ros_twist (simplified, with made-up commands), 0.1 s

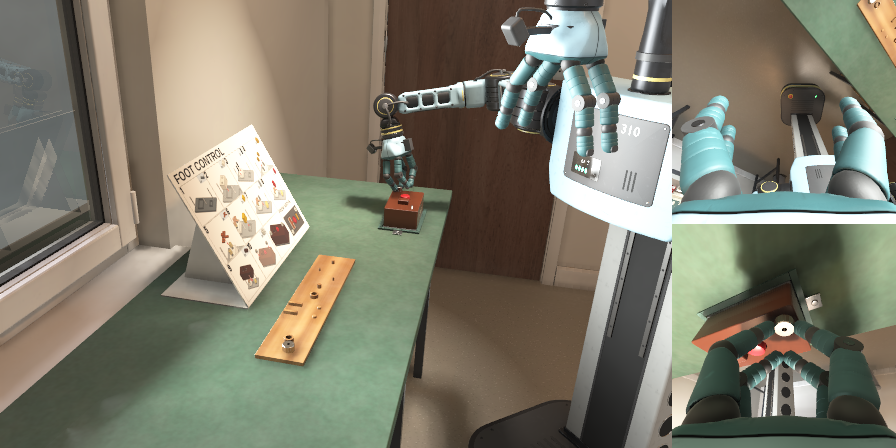R 146 -610 82, -14 28 -95, -90 -45 0, 17, tips 18 -16 131, 19 17 131, -19 7 128, -19 -9 128. L 468 186 452, 0 0 -100, 0 -100 0, 112, tips 19 66 131, 19 -66 131, -19 -66 131, -19 66 131. Base. Camera 1004 686 617, -41 -82 -39, -90 44 2

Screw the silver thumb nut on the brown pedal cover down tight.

right_twist: {linear: {x: 0.030, y: -0.005, z: -0.002}, angular: {x: 0.00, y: 0.01, z: -2.08}}
right_gripper: {position: 0.002}
right_thumb: {thumb_x: 0.000, thumb_y: 0.000, thumb_z: 0.000}
right_index: {index_x: 0.000, index_y: -0.010, index_z: 0.000}
right_middle: {middle_x: 0.000, middle_y: 0.000, middle_z: 0.000}
right_ring: {ring_x: 0.000, ring_y: 0.000, ring_z: 0.000}
left_twist: {linear: {x: 0.000, y: 0.000, z: 0.000}, angular: {x: 0.00, y: 0.00, z: 0.00}}
left_gripper: {position: 0.112}
left_thumb: {thumb_x: 0.000, thumb_y: 0.000, thumb_z: 0.000}
left_index: {index_x: 0.000, index_y: 0.000, index_z: 0.000}
left_middle: {middle_x: 0.000, middle_y: 0.000, middle_z: 0.000}
left_ring: {ring_x: 0.000, ring_y: 0.000, ring_z: 0.000}
cmd_vel: {linear: {x: 0.000, y: 0.000}, angular: {z: 0.00}}
